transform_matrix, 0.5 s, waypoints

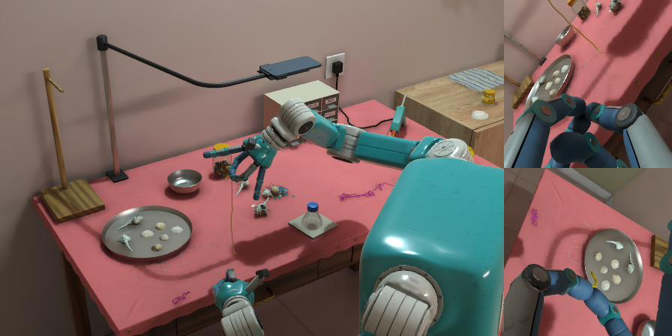R 529 -65 261, 59 45 -67, 59 -81 -2, 0, tips 0 -4 111, 87 0 116, 0 5 111, -87 0 116. L 457 91 88, 54 -81 -24, -83 -56 1, 0, tips 0 6 123, 12 0 124, 0 -6 122, 17 0 79. Camera -106 1186 1106, 36 -78 -50, -91 -42 0
right matrix: 0.553 0.590 0.589 0.529 0.385 -0.807 0.447 -0.065 0.739 -0.021 -0.673 0.261; gripper: 0.000; thumb: 0.000 -0.004 0.111; index: 0.087 0.000 0.116; middle: 0.000 0.005 0.111; ring: -0.087 0.000 0.116
left matrix: 0.141 -0.830 0.540 0.457 -0.196 -0.558 -0.806 0.091 0.971 0.008 -0.241 0.088; gripper: 0.000; thumb: 0.000 0.006 0.123; index: 0.012 0.000 0.124; middle: 0.000 -0.006 0.122; ring: 0.017 0.000 0.079

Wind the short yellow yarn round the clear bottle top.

right thumb: 0.000 -0.001 0.109; middle: 0.000 0.000 0.108; ring: -0.087 0.000 0.117
left index: 0.012 0.000 0.123; ring: 0.017 0.000 0.080
